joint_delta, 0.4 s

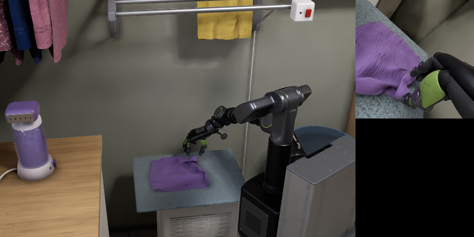R joints 117 28 20 56 12 -45 -79, 636 -178 84, 7 5 -100, 62 78 8, 39, tips 16 22 114, 26 76 114, 7 78 114, -12 47 64, -26 44 58. Torso joints 466. Camera -578 814 1149, 70 -52 -50, -60 -80 -1

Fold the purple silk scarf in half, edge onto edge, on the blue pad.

R446495517462505501474501t500500500i500502500m500500499r500500499l500500500
